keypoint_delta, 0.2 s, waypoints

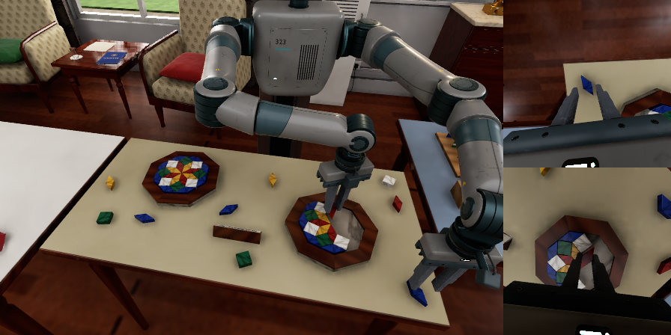R 238 632 516, -1 100 1, 97 0 26, 23. L 406 637 293, 0 100 0, -100 0 9, 41. Base. Camera 695, 0 68 73, 100 -1 0

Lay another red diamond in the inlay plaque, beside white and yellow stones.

R504502497523499503479499492 L501501500502500498502500499 B500500500
